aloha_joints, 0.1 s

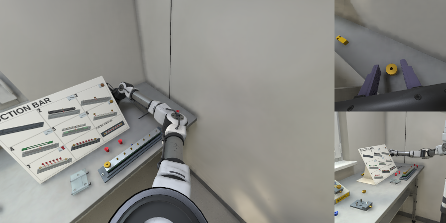R joints 22 72 -80 63 -70 52 -54, 901 291 35, 15 80 -59, 98 -18 0, 41. Torso joints 605. Base. Head -9 46. Camera 250 -13 598, 69 -11 -72, -16 -99 0
[0.377, 1.250, -1.399, 1.108, -1.219, 0.899, -0.941, 0.38, 0.605, 0.000, 0.000, 0.000, -0.159, 0.799]

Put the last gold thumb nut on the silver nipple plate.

[0.359, 1.236, -1.399, 1.082, -1.220, 0.889, -0.961, 0.38, 0.605, 0.000, 0.000, 0.000, -0.158, 0.799]
